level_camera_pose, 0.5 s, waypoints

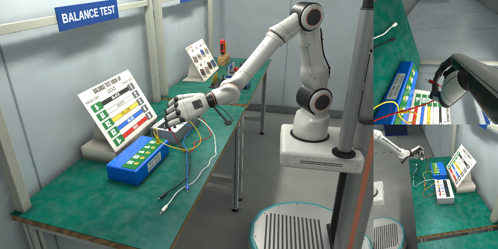R -110 544 1190, -78 53 33, -52 -26 -81, 0, tips 24 53 155, 29 77 157, 9 64 89, -15 61 80, -31 60 72. Base. Camera 756, -2 42 91, 100 5 0
R472636547422553533448474419000t500500500i500500500m500500500r500500500l500500500 B500500500

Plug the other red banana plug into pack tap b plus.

R464637561419526552445499416000t501515493i501486491l501500500
